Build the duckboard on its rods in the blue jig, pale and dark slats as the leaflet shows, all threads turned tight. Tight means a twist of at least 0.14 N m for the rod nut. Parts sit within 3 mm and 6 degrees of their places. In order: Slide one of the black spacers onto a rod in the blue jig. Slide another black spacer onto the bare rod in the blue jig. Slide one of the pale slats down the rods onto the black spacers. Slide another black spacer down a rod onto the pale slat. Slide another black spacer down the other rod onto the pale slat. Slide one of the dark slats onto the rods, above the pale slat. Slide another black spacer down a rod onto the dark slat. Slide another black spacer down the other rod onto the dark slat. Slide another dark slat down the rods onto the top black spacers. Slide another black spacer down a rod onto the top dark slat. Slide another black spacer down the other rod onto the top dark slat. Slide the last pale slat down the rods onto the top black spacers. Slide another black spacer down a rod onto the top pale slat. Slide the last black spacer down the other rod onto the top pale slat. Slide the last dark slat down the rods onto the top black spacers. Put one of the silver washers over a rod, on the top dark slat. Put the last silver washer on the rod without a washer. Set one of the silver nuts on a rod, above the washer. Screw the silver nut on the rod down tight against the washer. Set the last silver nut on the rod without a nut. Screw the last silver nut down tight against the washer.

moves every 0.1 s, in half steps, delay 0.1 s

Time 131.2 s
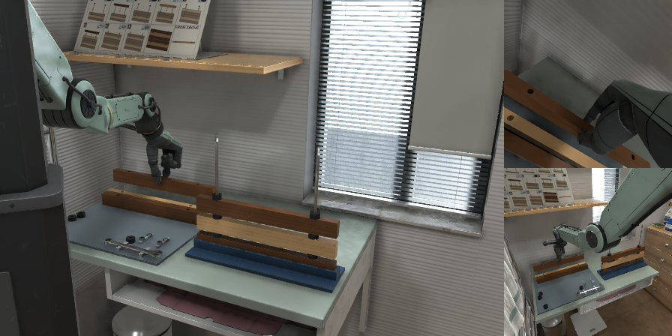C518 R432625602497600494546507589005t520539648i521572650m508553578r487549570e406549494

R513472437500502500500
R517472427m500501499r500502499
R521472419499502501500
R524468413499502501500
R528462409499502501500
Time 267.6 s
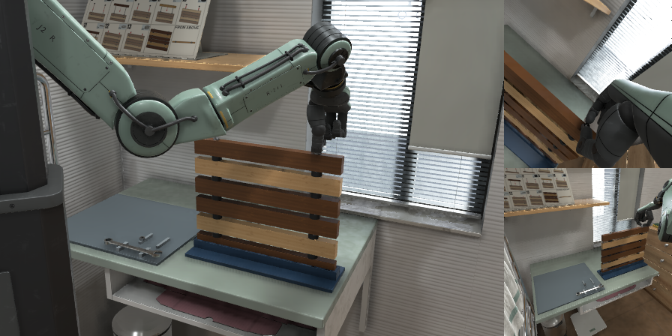C518 R536576504500600500530500596003t524538629i524568631m508554586r487549576e455548450

R500500500t492499500i507500500
Rt490502500i509497500
Rt491503500i507496500
Rt497505500i503495499
Rt502506499i499494498
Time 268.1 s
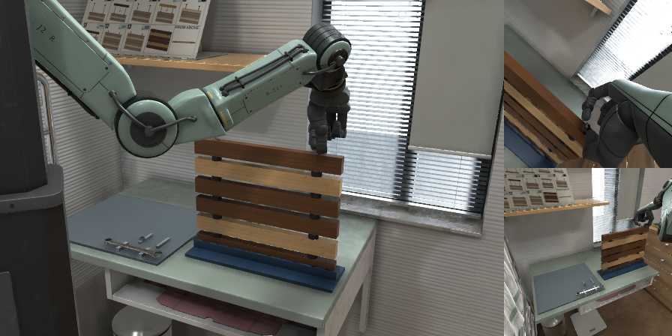C518 R536576505500600500530500596002t512539629i534567631m508554586r487549576e455548450

Rt505507499i496493498
Rt505505499
Ri496496499
Rt505504498
Rt505504498i496497498
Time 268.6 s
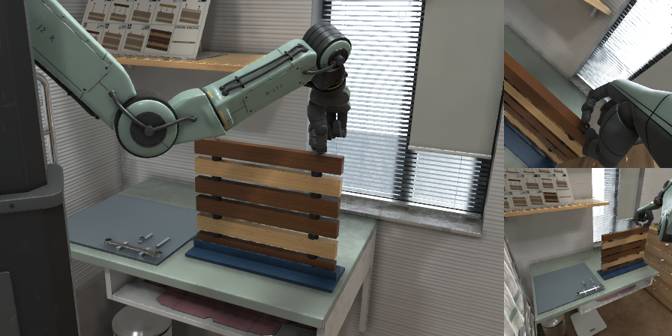C518 R536576504500600500530500596000t515541630i531564632m508554586r487549576e455548450

Rt506504497
Rt506504497i496497497
Rt506505497
Rt505505498i497496497
Rt505505499
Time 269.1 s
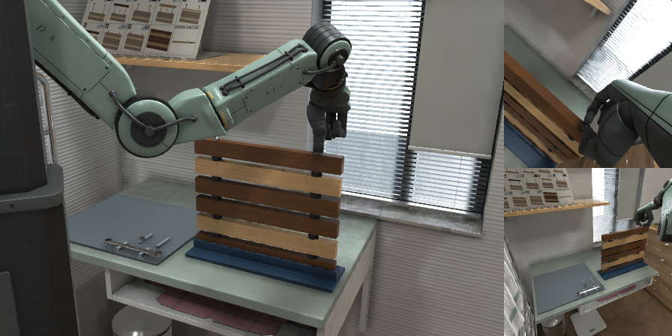C518 R536576504500600500530500596001t521540629i526566632m508554586r487549576e455548450

Rt503499500i499500499
Rt502497500i500503499
Rt501497500i500505500
Rt498497500i501504500
R500500500t494499500i505501500
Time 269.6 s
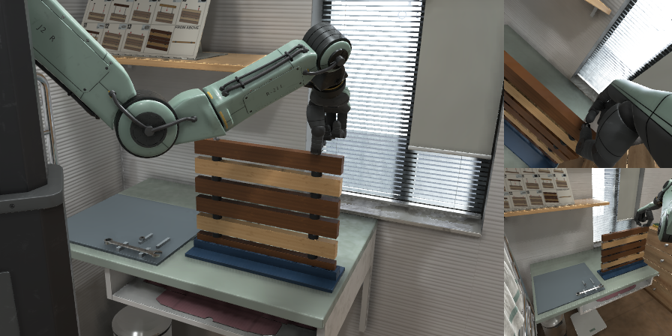C518 R536577505500600500530500596006t523537629i525570631m508554586r487549576e455549450

Rt490501500i508498500
Rt490503500i509496500
Rt494504500i505496500
Rt500505499i500495499
Rt504507499i496493498
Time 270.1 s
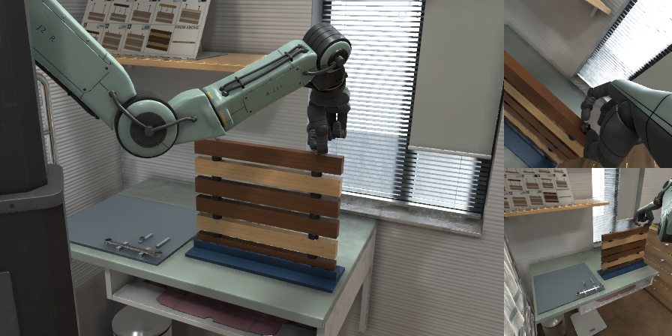C518 R536577505500600500530500596000t512540629i534565631m508554586r487549576e455549450

Rt505507499i496493498
Rt505504500i497496499
hold
Rt506504498i496497497
Rt506504498
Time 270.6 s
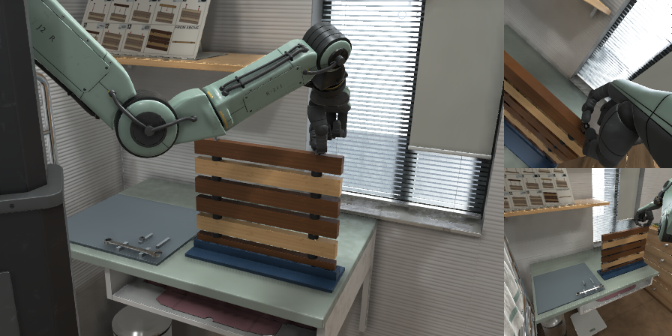C518 R536576504500600500530500596000t515541630i531564632m508554586r487549576e455548450

Rt507504497i496496497
Rt506504497i496496497
Rt506504498
Rt505504498
hold
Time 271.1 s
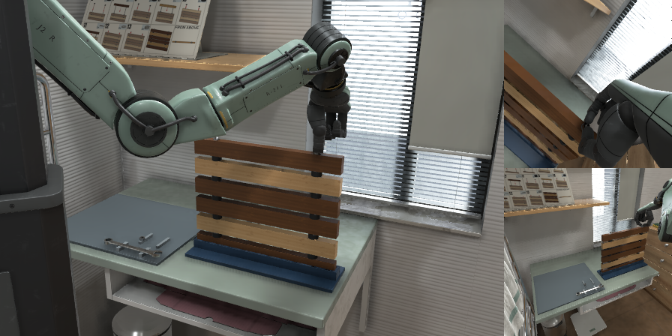C518 R536576504500600500530500596001t522540629i525566632m508554586r487549576e455548450

Rt502498500i499502499
Rt502497500i499505500
Rt500497500i500505500
Rt496498500i503503500
Rt491500500i507499500
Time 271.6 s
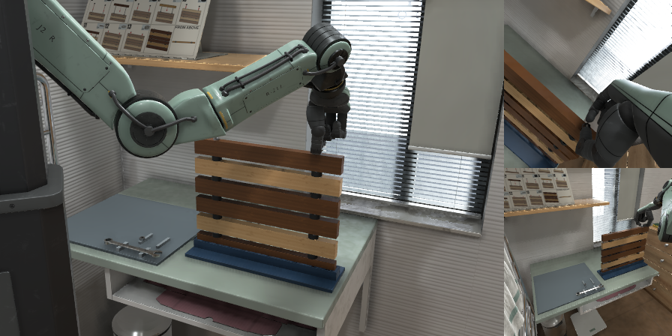C518 R536577505500600500530500596006t522537629i526570631m508554586r487549576e455549450

Rt490502500i509496500
Rt493503500i507495500
Rt498504500i502495499
Rt502506500i497494499
Rt504507499i495493498
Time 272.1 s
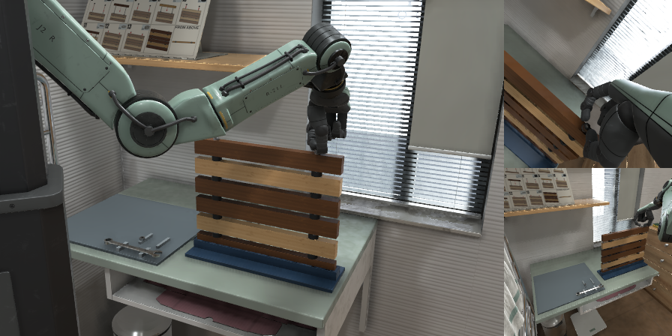C518 R536577505500600500530500596000t513541629i533564630m508554586r487549576e455549450

Rt505505499
Ri497496498
Rt505504498
Rt506504498i497496497
Ri497496497
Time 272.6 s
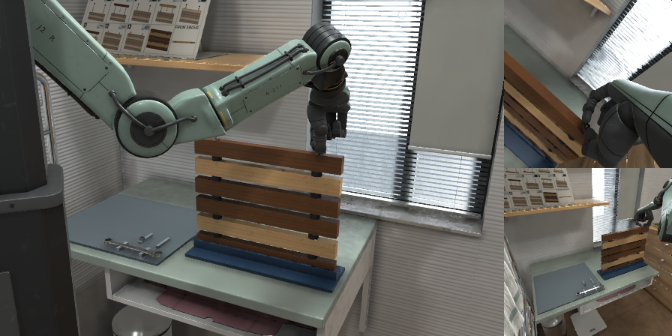C518 R536576504500600500530500596000t517540631i531564632m508554586r487549576e455548450

Rt506505497i496497497
Rt506505497i496496497
Ri497496497
Rt504504498
Rt502499500i499501499
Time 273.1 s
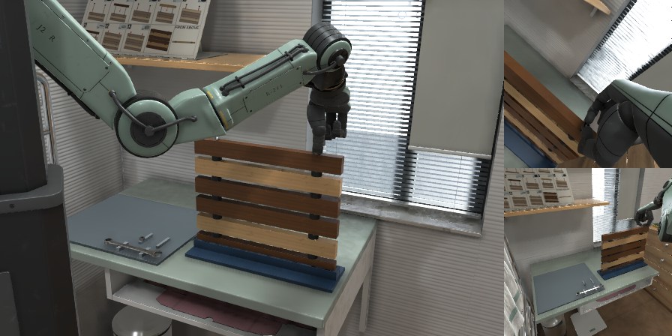C518 R536576504500600500530500596001t522540630i525566632m508554586r487549576e455548450

Rt501497500i499504499
Rt501496500i500505500
Rt498497500i502503500
R500500500t494499500i506500500
Rt490502500i509497500
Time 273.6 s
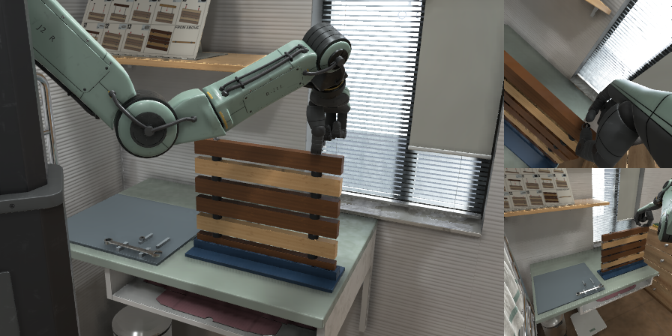C518 R536577505500600500530500596006t521536629i527570631m508554586r487549576e455549450

Rt490503500i508496500
Rt495504500i504496500
Rt501506500i499495499
Rt505507499i496493498
Rt506506499i496494498
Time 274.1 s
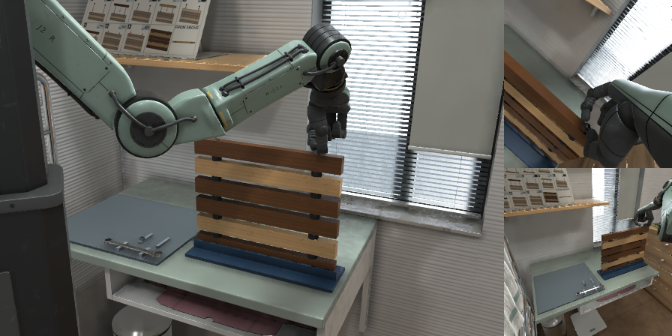C518 R536577504500600500530500596000t514542630i533563631m508554586r487549576e455549450

Rt505504499
Ri497496498
Rt505504498i496496498
Rt506504497
Rt506504497i496496497
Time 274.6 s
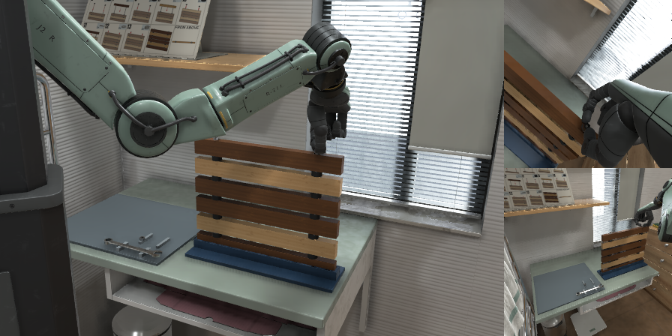C518 R536576504500600500530500596000t517541631i531564632m508554586r487549576e455548450

Rt506505497i496496497
Rt505505498i496496497
Rt505505498i498496497
Rt502500500i499500499
Rt502497500i500502499
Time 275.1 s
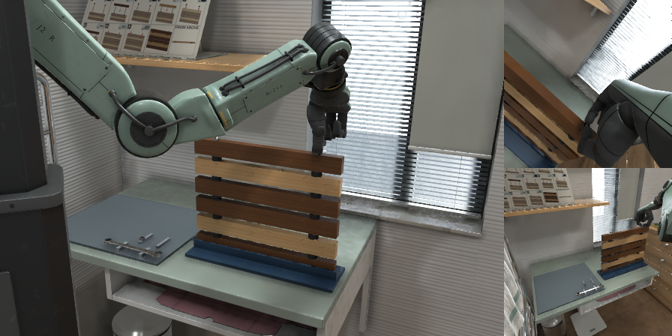C518 R536576504500600500530500596001t523540630i525566632m508554586r487549576e455548450

Ri500505499
Rt499497500i501504500
Rt495499500i504502500
Rt491500500i508498500
Rt490502500i509496500
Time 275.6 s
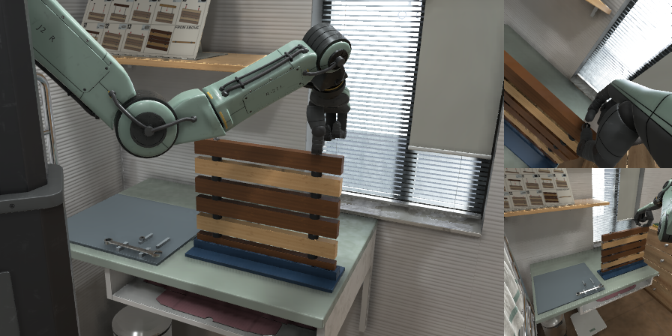C518 R536577505500600500530500596006t521537630i527570631m508554586r487549576e455549450

Rt493503500i506496500
Rt499505499i501495499
Rt503507499i497494499
Rt505507499i496493498
Ri496496499
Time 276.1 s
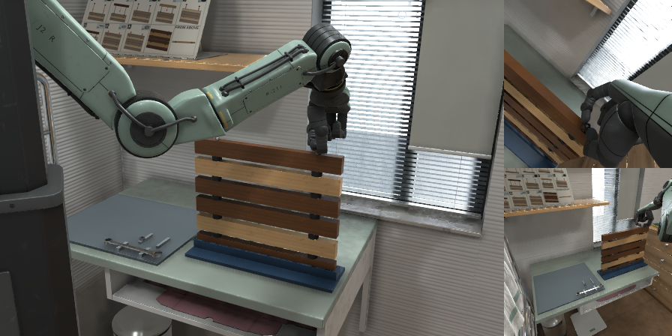C518 R536577505500600500530500596000t514542630i533563631m508554586r487549576e455549450

Rt504504499
R500502500t505504498
Rt506503498i497496497
Rt506504498i496496497
Rt506504498i496496497
